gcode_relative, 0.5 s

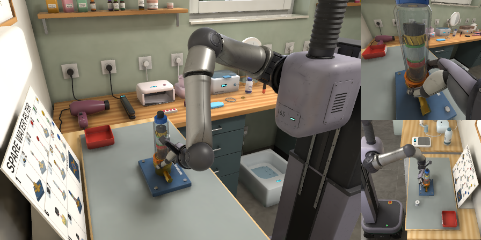R 461 -123 69, 56 -49 -67, -66 -75 0, 52, tips 13 8 105, 20 73 105, 5 72 105, -8 34 54. Base. Camera 652 501 533, -33 -83 -45, -93 37 -1

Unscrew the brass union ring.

G91 G1 X0.5 Y-3.6 Z1.4 A-0.3 B-0.3 C50.2 S36.4
M100 (thumb) 0.5 4.6 -1.3
M100 (index) -0.4 -3.8 -0.9
M100 (middle) -0.1 -4.3 -1.0
M100 (ring) 0.0 0.1 -2.5
